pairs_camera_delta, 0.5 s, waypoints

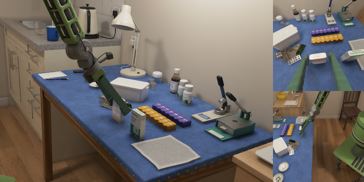R -76 63 1369, 44 68 59, 55 31 -77, 96. Camera 596, 6 -94 -34

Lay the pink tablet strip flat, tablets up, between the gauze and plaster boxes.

position x=-5 y=-60 z=-20 rotation rx=+0.2 ry=-1.8 rz=-0.8
